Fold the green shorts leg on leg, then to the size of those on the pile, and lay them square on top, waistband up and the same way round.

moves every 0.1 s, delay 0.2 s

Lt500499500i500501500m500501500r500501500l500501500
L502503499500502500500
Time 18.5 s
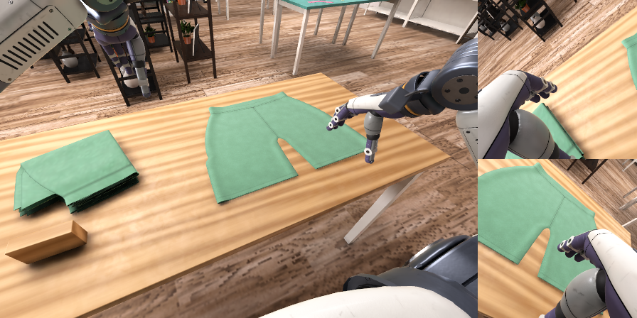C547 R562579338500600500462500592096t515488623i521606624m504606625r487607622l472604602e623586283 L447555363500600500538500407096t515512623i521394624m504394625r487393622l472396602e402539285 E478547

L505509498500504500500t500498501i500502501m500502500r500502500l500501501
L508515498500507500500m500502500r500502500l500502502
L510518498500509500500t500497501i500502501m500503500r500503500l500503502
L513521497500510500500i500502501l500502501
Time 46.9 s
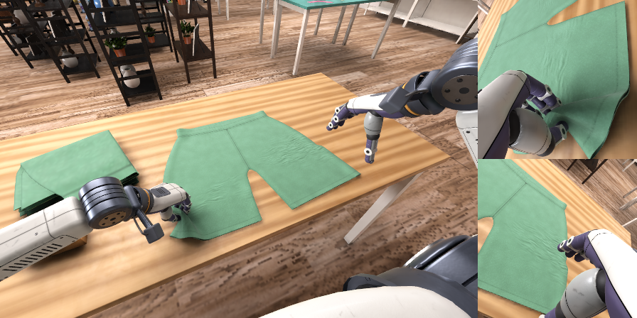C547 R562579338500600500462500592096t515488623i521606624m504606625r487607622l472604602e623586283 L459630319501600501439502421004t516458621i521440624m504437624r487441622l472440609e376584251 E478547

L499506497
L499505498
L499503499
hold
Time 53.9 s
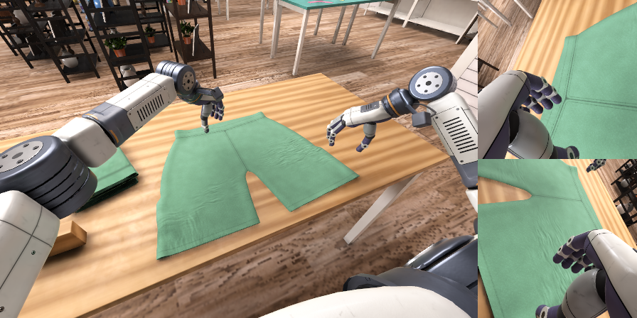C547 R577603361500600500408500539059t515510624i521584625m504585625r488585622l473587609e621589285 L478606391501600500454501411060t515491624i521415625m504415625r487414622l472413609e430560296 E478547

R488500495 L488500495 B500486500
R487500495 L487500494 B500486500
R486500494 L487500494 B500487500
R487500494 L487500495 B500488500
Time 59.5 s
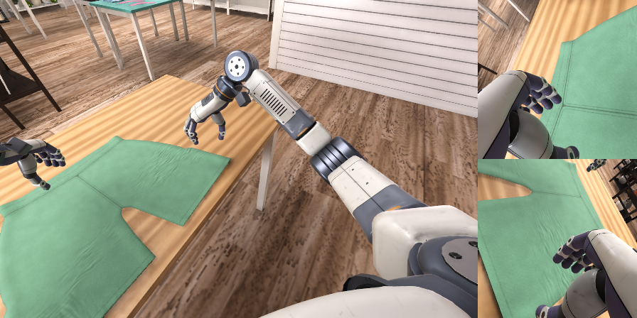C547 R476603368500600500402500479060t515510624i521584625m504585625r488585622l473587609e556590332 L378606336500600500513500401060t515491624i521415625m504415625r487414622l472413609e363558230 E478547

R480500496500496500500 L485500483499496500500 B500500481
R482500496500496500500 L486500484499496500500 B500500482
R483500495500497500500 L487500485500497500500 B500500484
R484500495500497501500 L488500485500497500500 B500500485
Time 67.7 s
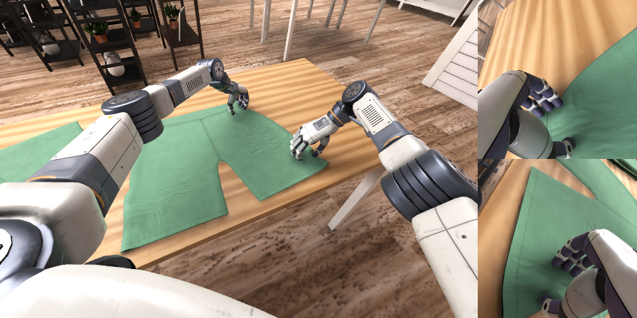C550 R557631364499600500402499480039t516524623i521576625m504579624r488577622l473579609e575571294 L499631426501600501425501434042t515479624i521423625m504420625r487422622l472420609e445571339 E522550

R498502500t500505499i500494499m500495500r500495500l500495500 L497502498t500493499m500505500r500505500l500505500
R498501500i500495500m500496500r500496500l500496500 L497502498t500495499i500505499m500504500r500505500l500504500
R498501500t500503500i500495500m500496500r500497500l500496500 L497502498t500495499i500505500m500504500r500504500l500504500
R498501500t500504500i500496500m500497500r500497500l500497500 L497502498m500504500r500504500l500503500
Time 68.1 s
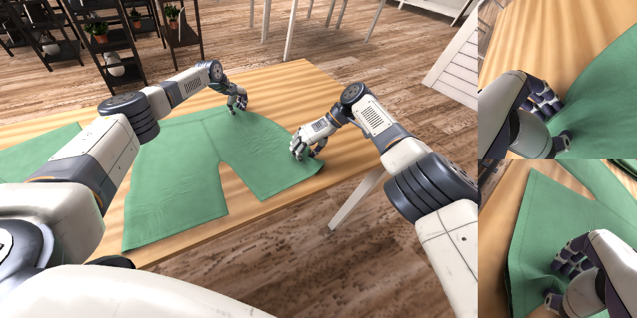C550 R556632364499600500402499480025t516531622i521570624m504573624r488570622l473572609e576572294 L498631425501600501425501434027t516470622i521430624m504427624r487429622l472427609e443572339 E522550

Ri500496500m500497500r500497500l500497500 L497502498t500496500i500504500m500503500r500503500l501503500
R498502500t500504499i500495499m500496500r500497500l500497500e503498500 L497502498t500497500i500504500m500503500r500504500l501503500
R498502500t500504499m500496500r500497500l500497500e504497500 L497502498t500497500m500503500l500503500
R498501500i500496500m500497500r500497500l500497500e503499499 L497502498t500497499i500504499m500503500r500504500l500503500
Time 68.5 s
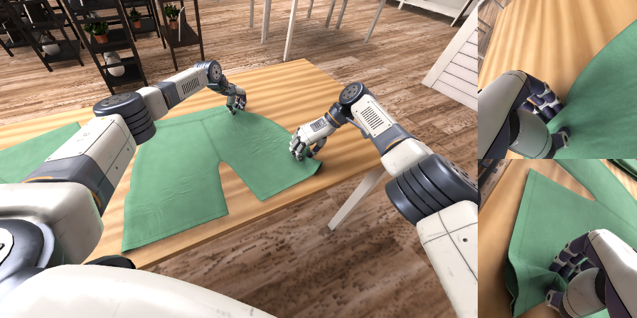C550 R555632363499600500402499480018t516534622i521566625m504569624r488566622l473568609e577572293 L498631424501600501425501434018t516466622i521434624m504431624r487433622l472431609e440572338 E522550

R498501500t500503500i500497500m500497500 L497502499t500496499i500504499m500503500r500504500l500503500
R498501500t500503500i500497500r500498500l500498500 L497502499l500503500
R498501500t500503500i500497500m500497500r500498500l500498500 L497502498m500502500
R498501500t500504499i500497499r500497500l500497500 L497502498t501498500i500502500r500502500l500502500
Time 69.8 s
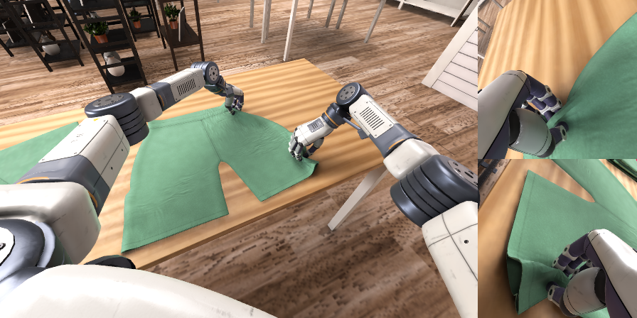C550 R553632363499600500402499480004t515540622i521558624m504561625r488558622l472560609e579572293 L496631423501600501425501434004t516459621i521441624m504439624r487441621l472440609e436572338 E522550

Lt500497499m500501500l500501500
Rm500498500r500499500l500499500 Lt500496499
Lm500501500
Rt501506499i500496499m500498500 Li500503499r500501500
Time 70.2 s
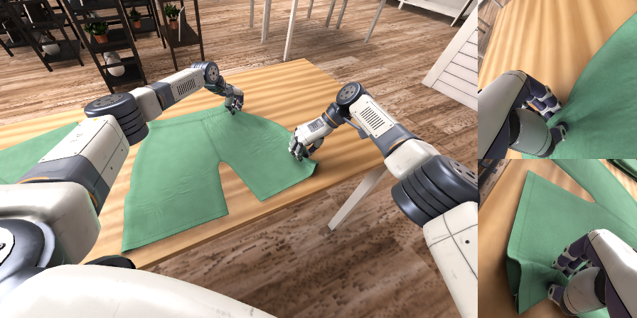C550 R553631363499600500402499480003t515540622i521558624m504560624r488556622l472558609e579572292 L496631422500600501425501434002t515459621i521442624m504440624r487443622l472441609e436572338 E522550

Rr500499500l500499500 L500501500m500502500r500502500l500501500
Rt501506498i500495499m500497499 Li500504499
Rt501507497r500498500l500498500 Lt501496499
Ri500494498
R500499501t501507498m500497499 L500500500t501495499
R500494500500499499500 L500497500500500499500l500501500
R500489500 L499494500501501499500i500504499r500501500
R500484499r500499500 L499491500t501495498i500505499m500502499r500502500
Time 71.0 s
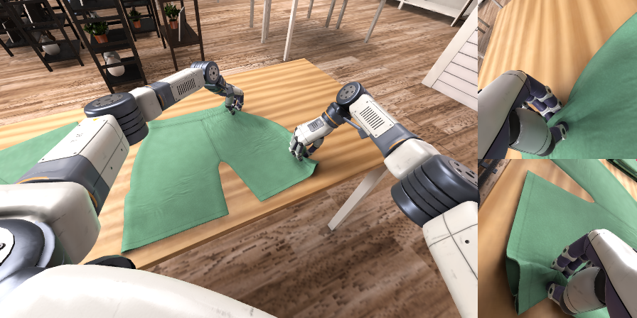C550 R553631363499600500402499480002t515540623i521557625m504558624r488554622l472555609e579572292 L496631422500600500425501434002t516459622i521442624m504441625r487444622l472442609e436572338 E522550

R498482499501500499500m500497499 L499490499501501499500m500503499
R497480498501499498500t501508497 L499489499501501498500t500494498l500501500
R496478498500499498500i499494498 L498488499501501498500
R494476497500499498500 L497487499501502498500i499505498e491494499
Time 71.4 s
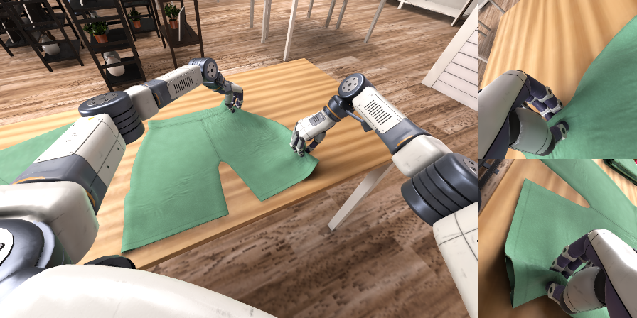C550 R553625362501600501402501479002t515540623i521557625m504558625r488554622l472555609e582570292 L495628422502600502424503435001t516459622i521443625m504442624r487445622l472443609e434571337 E522550

R493475496500499498500 L496487498502502498500r500501500e488493499
R491474495500499498500 L494486497502502499500
R489473495501499498500e507487500 L494486497501502498500
R486473494501499498500e506486501 L492485497501502498500
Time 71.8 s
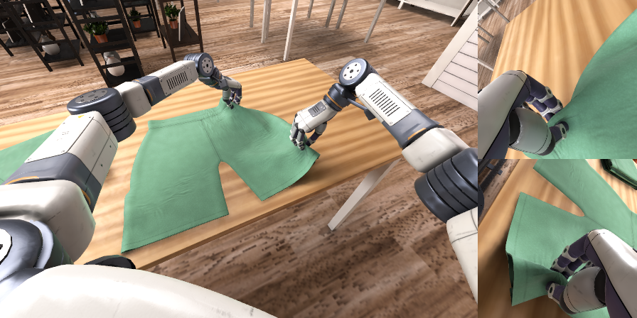C550 R550613361504600501403504477002t515541623i521557625m504558625r488554622l472555609e586566291 L494622421505600504422506437001t516459622i521443625m504442624r487446622l472444609e429569337 E522550

R485473492500499497500 L491486496502502498500
R482473491500499497500 L490485495502502498500
R480473491501498498500 L489486494501502498500
R478474490501498498500 L487486494501502498500
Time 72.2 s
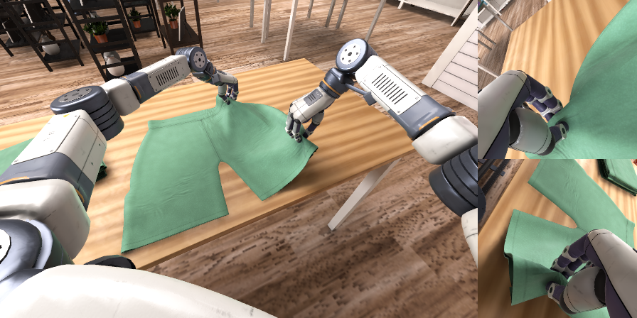C550 R544602358508600502403508476002t515541623i521557625m504558625r488554622l472555609e588561291 L490616420508600506421510440001t516459622i520443625m504442624r487446622l472444609e423567335 E522550

R476476489500499498500 L487487494502502497500
R474477488500499497500 L485488494502502497500
R472478487501499497500 L484489493501502498500
R471480487501498497500e493487503 L484490493501502498500
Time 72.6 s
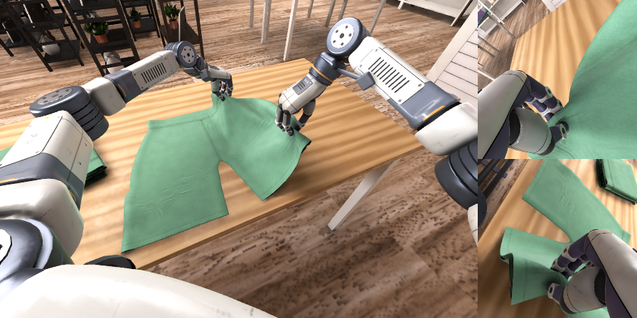C550 R534592354511599503404512474002t515541623i521557625m504558624r488554622l472555609e587557292 L485611417511599508420514442001t516458622i520443625m504443624r487446622l472444609e415566332 E522550

R470482486e492486504 L484491492501503498500
R470484486500499498500e490489504 L484491492501503498500
R470485486501499498500 L483492492501502498500
R469488486501498498500 L483494492502502497500
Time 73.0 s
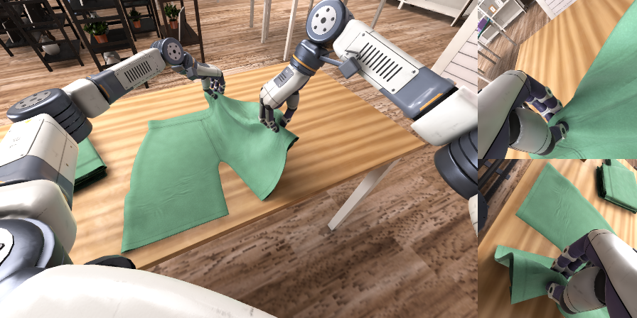C550 R524586349515599504405515472002t515541623i521557625m504558624r488554622l472555609e585553293 L479607415514599509418517445001t516458622i520443625m504443624r487446622l472444609e410566330 E522550

R470489486501499498500e488488504 L483495493
R471491487500499498500e489482502 L484495493501502498500
R473493487500499498500e490476501 L484496493501502498500
R474496488500499498500e488478501 L486498493501502498500
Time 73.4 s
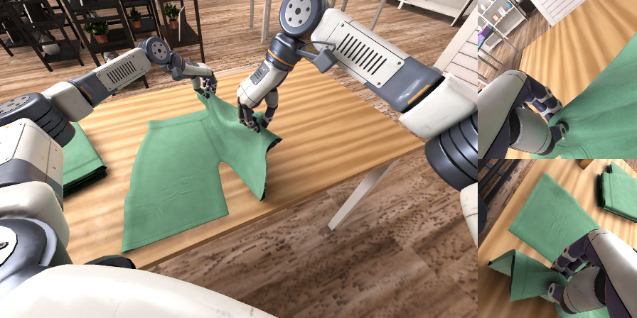C550 R512581343518598506406519471002t515541623i521557625m504558624r488554622l472555609e580550295 L473605412517598511418521447001t516458622i520443625m504443624r487446622l472444609e403566326 E522550

R475496489501499498500e487478501 L487497495
R478498490e489481500 L487499494500501499500
R481498491500499499500e490483499 L489499495500501499500
R483498492e490484499 L490499496501501499500
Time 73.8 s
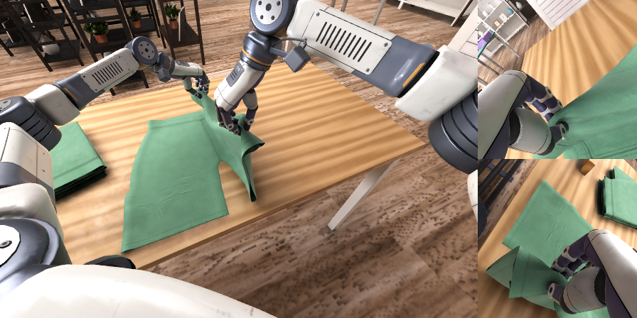C550 R501579339521598507407522470002t515541623i521557625m504558624r488554622l472555609e575540295 L467603409520597512417523449001t516458622i520443625m504443624r487446622l472444609e398565322 E522550

R486499494500500499500 L493500497501501499500
R492500497 L495500498
R498500499501500500500
hold
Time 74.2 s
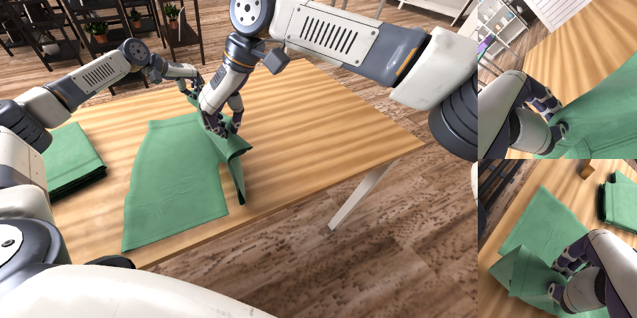C550 R495578336522597507408523469002t515541623i521557625m504558624r488554622l472555609e570533295 L463603408521597513417525451001t516458622i520443625m504443624r487446622l472444609e395565320 E522550

hold
hold
L500500500
hold
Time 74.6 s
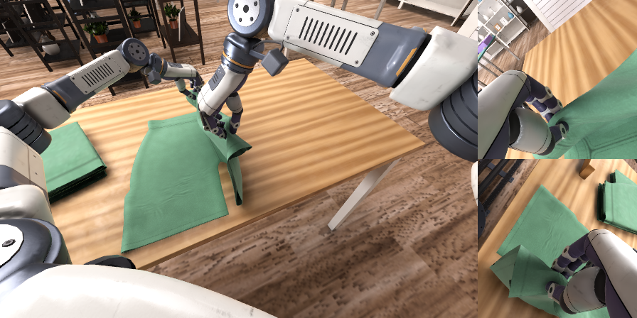C550 R495578336522597508408523469002t515541623i521557625m504558624r488554622l472555609e570533295 L463603408521597513417525451001t516458622i520443625m504443624r487446622l472444609e394565319 E522550

hold
hold
hold
hold
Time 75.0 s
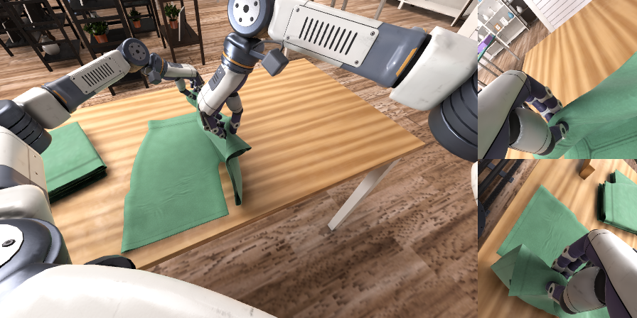C550 R495578336522597508408523469002t515541623i521557625m504558624r488554622l472555609e570533295 L463603408521597513417525451001t516458622i520443625m504443624r487446622l472444609e395565319 E522550

hold
hold
hold
hold
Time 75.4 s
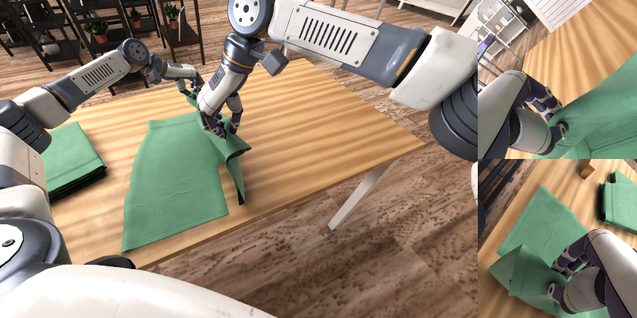C550 R495578336522597508408523469002t515541623i521557625m504558624r488554622l472555609e570533295 L463603408521597513417525451001t516458622i520443625m504443624r487446622l472444609e395565319 E522550

hold
hold
hold
hold
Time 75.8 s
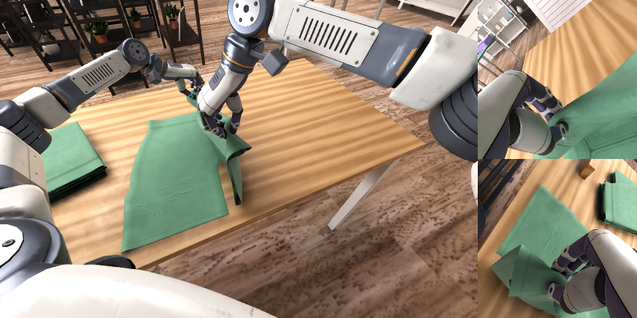C550 R495578336522597508408523469002t515541623i521557625m504558624r488554622l472555609e570533295 L463603408521597513417525451001t516458622i520443625m504443624r487446622l472444609e395565319 E522550

hold
hold
hold
hold
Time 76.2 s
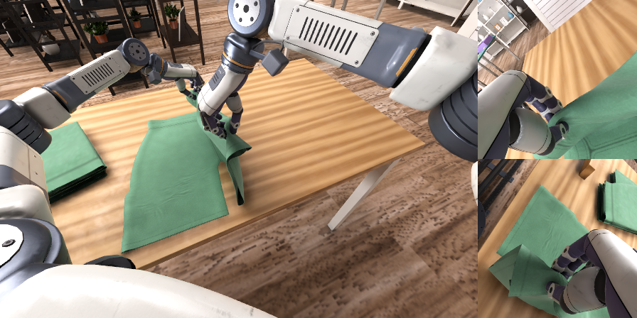C550 R495578336522597508408523469002t515541623i521557625m504558624r488554622l472555609e570533295 L463603408521597513417525451001t516458622i520443625m504443624r487446622l472444609e395565319 E522550

R501500500 L501500500
R502500500 L503500501 B499502500
R504500501 L505500502 B497503500
R506500503 L506500503 B495505500
